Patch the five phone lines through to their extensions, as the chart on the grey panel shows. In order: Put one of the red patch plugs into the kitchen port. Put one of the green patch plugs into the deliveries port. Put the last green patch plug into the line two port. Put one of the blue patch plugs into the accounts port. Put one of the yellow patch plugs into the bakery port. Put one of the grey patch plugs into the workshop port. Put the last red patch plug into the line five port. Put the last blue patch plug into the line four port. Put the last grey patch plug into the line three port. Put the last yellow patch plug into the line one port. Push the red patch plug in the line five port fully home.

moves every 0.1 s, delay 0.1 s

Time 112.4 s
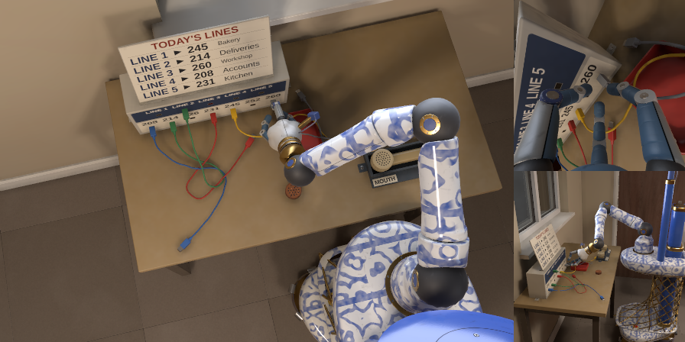C576 R505861379485564575512577437027t500479646i519511646m481511647e581775344

R476482477486520499500
R471491475490523500500
R469501473495525500500
R470512474501524499500e440527487
R474520477506521498500
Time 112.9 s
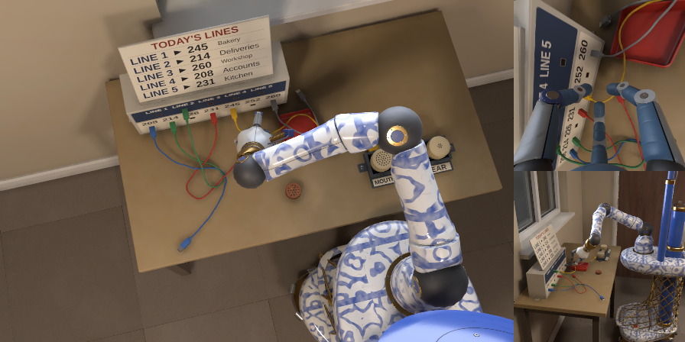C576 R491856365514576563483564425027t500479646i519511646m481511647e554781339

R480526482509517497500
R485528488510514496500
R491526495509510496500
R497521501507506497500
R500514504504503498500e489508491
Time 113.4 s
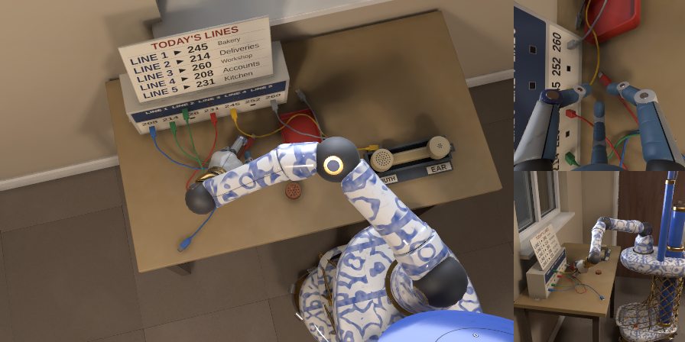C576 R483870359537564567470577443027t500479646i519511646m481511647e532797329

R501508504502502499500e494500493
R501503502
R501501501
hold
hold
